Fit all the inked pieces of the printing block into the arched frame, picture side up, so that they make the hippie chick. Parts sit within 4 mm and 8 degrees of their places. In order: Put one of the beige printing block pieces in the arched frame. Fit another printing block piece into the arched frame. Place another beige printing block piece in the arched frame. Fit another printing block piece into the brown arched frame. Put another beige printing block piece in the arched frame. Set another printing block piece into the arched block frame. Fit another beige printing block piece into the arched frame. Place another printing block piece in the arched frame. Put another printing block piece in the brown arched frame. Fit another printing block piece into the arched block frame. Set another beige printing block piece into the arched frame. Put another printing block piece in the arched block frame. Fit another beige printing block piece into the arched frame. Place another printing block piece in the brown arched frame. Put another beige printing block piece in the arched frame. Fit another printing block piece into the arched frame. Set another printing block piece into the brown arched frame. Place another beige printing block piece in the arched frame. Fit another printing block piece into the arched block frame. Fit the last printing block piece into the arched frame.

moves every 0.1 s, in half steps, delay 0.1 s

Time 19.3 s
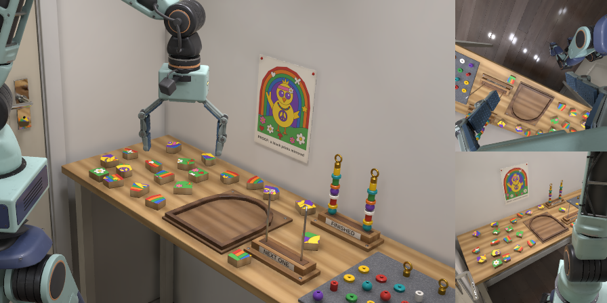C523 R483637567501600500400501509138e403539590

hold
B501498498
B502493491
B504486482
B505479474
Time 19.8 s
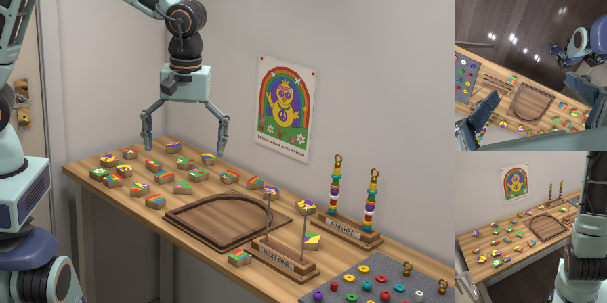C523 R485637565501600500401501511138e406539590

B507473468
B508469463
B509467460
B508466459
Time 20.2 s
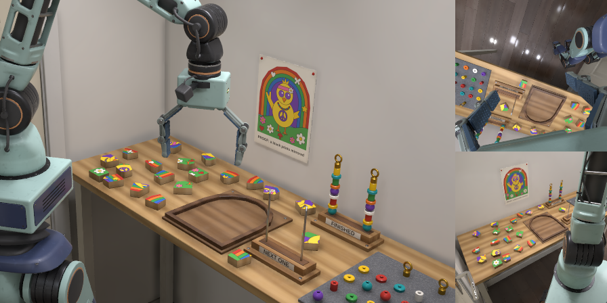C523 R496637555501600500402501522138e420539588

B508467460
B507471464
B506476469
B505481477
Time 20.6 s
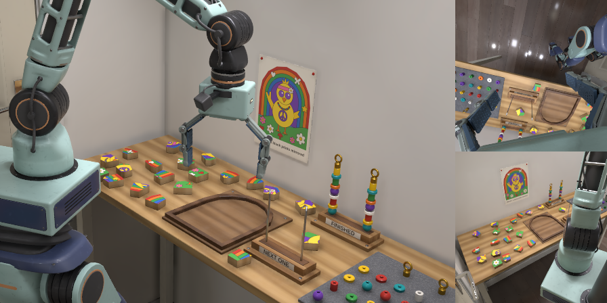C523 R505638544500600500405500532138e431539585

B504488485
B502495493
hold
hold
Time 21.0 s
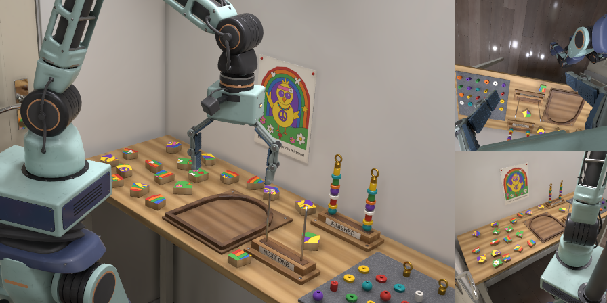C523 R508637540500600500407500535138e437539583

hold
hold
R493506515500496500460
R485514533500490500460
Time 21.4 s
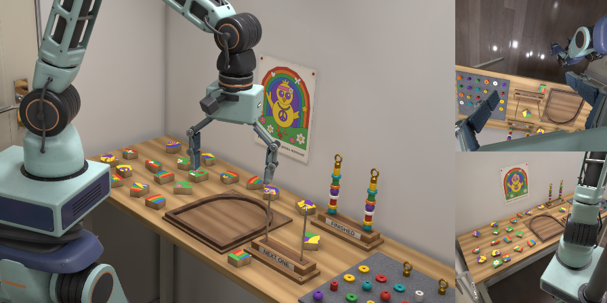C523 R507638541501600500406500534138e436538584

R477522553500486500460
R472530569500482500460
R464538587500480500460
R460542599500480500460
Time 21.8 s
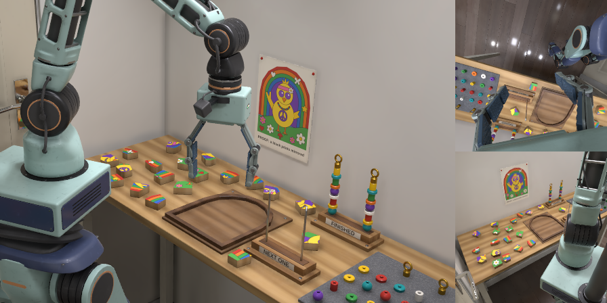C523 R501645556501600500402501522090e428536587

R457544602500482500461
R456546606502480501500
R457544602501480503500
R455544601501480503500
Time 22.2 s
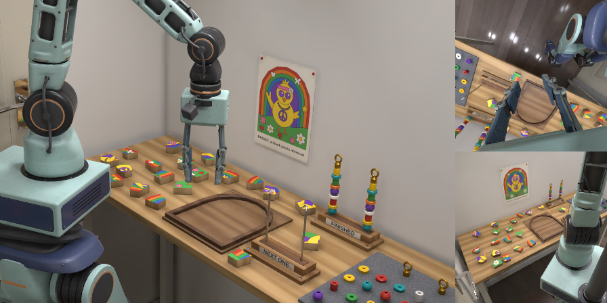C523 R491655578500600500400500507051e420534589

R457544602502482501500
R457544602502482501500
R456546606502480501500
R457546604502480501500
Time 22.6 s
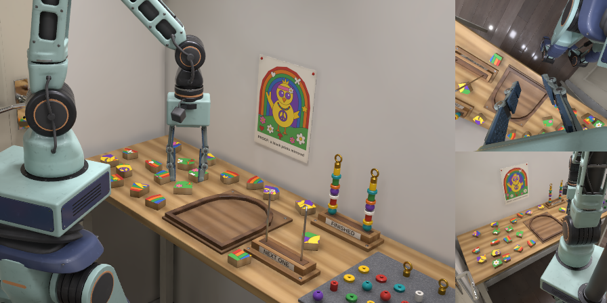C523 R483663598500600500400500494051e418534591

R457544602502480501500
R457544602502480501500
R457544604502480501500
R457546604502482501500
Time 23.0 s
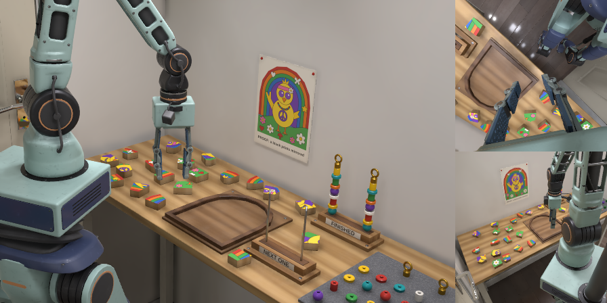C523 R472674623500600499403500478051e424535598

R457546604502482501500
R456546606503480499500
R454542605504480499500
R448540603504480501500
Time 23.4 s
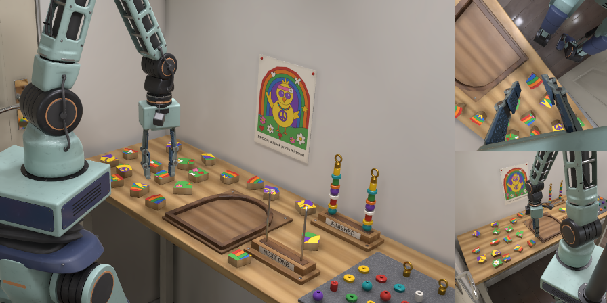C523 R461684646501600499407500464051e431539611

R441534599502482501500
R433528594502482501500
R421520590502480501500
R413514584502480501500
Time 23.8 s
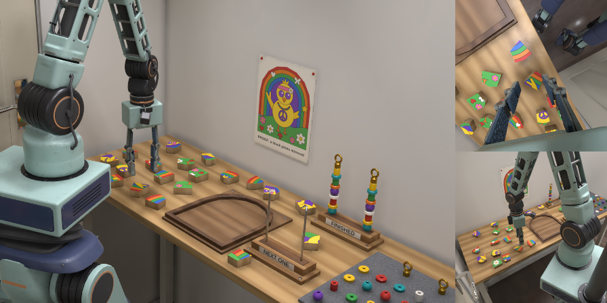C523 R446690666500600499413500450051e431544625

R407508575502480501500
R404504570502480501500
R412502560502480501500
R423506551502482501500
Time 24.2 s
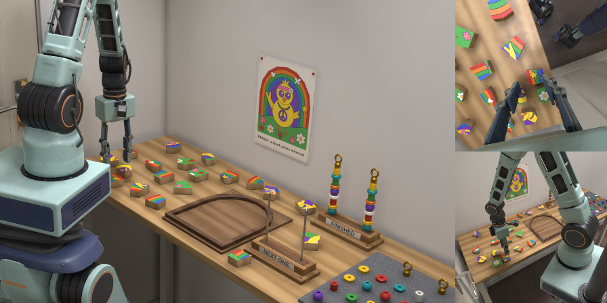C523 R426692681501600500422501438051e423547635

R439510541501484503500
R457512530499486502500
R473512519500490500500
R486510510502494501500
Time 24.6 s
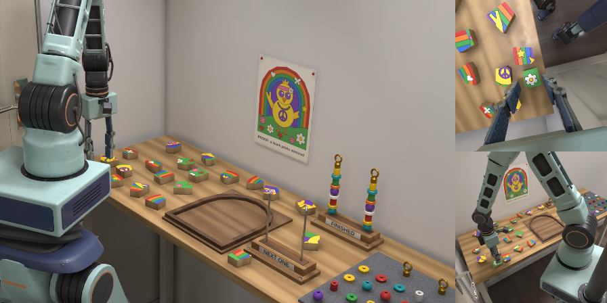C523 R415694688501600500428500430051e420550641

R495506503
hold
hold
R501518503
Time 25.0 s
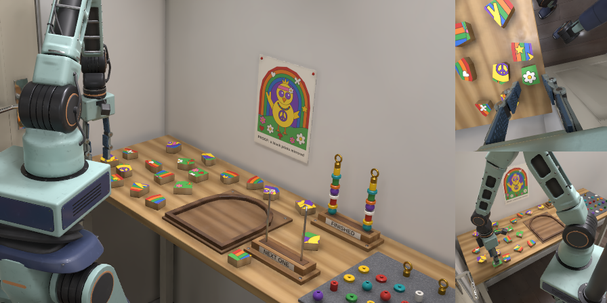C523 R415695688500600500429500429051e420551641

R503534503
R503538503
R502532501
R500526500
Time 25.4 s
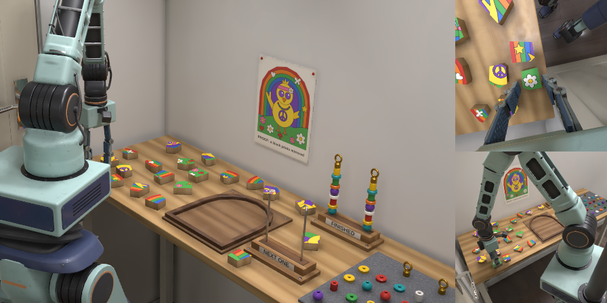C523 R415702689500600500429500429051e420555647

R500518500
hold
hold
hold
